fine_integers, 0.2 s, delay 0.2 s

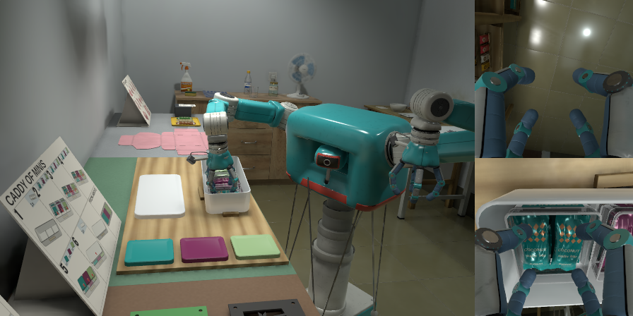R 526 -73 864, -17 -1 -99, -95 -26 16, 63, tips 0 -38 123, 38 0 123, 0 39 123, -39 0 123. L 335 443 990, 0 0 -100, -85 -52 0, 57, tips 0 35 123, 35 0 123, 0 -35 123, -35 0 123. Base. Camera 1208 865 1323, -59 -75 -30, -80 60 5
52642,-7268,86392,24051,-18427,-1950,6349,0,-3836,12327,3829,0,12303,0,3853,12333,-3892,0,12320,33483,44329,98953,27381,-15339,-58,5658,0,3491,12310,3497,0,12302,0,-3506,12291,-3525,0,12335,0,0,0

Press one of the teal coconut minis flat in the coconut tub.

52494,-7331,84777,24043,-18441,-1933,6346,0,-3845,12326,3829,0,12292,0,3818,12325,-3871,0,12321,33492,44325,98951,27383,-15338,-55,5653,0,3438,12309,3509,0,12298,0,-3549,12369,-3493,0,12330,1,0,-3
